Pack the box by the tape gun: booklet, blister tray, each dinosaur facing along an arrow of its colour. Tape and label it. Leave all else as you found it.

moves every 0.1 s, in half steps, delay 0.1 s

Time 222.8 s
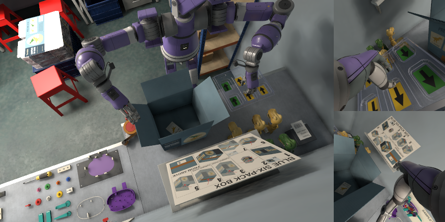C569 R439695325503599483572486432096t515464606i521630607m504630609r487631604e393688406 L593750375496599512468487594030t515477624i521432625m504432625r487433622e633693453

L499380512500492500500
L501394510501486498500
L502404508502480501500
L503430507502480501500
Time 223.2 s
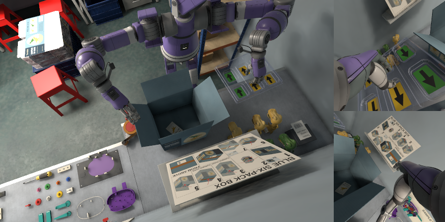C569 R439695325503599483572486432096t515464606i521630607m504630609r487631604e393688406 L593725378495599512463487592030t515477624i521432625m504432625r487433622e632687454

L504452505500482500500
L503478502500488500500
L502494501
Lt498488497i499506499r501502499
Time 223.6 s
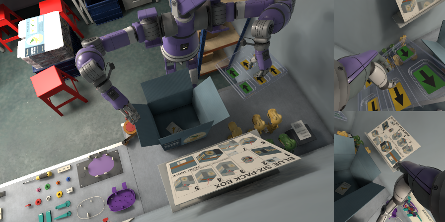C569 R439695325503599483572486432096t515464606i521630607m504630609r487631604e393688406 L593714379493599512452486587030t515477624i521432625m504432625r487433622e631683452

hold
B500500499
B501497493
B502491482
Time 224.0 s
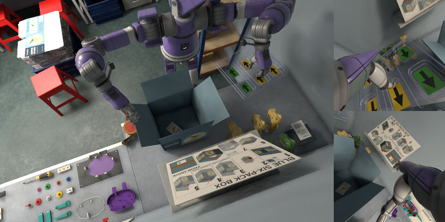C569 R439695325503599483572486432096t515464606i521630607m504630609r487631604e393688406 L593714379493599512452486586030t514477624i520432625m504432625r488433621e631683452

B503485469
L492498497501500498500 B505480458
B506474447
B506470439
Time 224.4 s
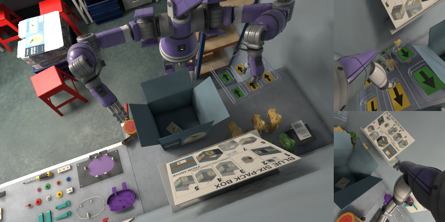C569 R422695329502599483566486426096t515464606i521630607m504630609r487631604e383688414 L581714369494599512459486590030t514477624i520432625m504432625r488433621e624682439

L500500500 B506467431
B506466428
Lt500488498r500501500 B506464425
B507464425
